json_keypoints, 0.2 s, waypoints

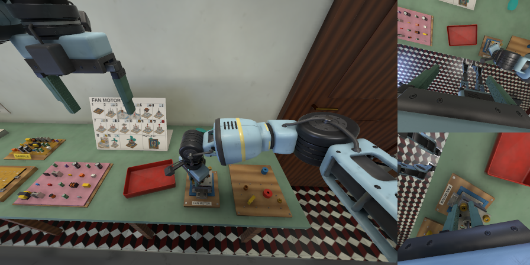R 411 29 108, 0 -1 -100, 72 69 -1, 23. L 377 212 463, 0 0 -100, 0 -100 0, 110. Base. Head 2 42. Camera 146 3 607, 74 3 -67, 3 -100 0
{"right": {"points": [410.9, 30.1, 228.4, 395.0, 14.1, 108.6, 426.3, 43.9, 108.3]}, "left": {"points": [377.1, 212.0, 583.4, 377.1, 146.8, 463.5, 376.9, 276.8, 463.3]}, "base": [0.0, 0.0, 0.000], "head": [0.034, 0.734]}

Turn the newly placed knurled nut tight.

{"right": {"points": [410.4, 30.8, 229.6, 403.8, 9.3, 109.8, 417.6, 50.2, 109.4]}, "left": {"points": [377.0, 212.1, 583.3, 377.0, 146.9, 463.4, 376.8, 276.9, 463.2]}, "base": [0.0, 0.1, 0.000]}
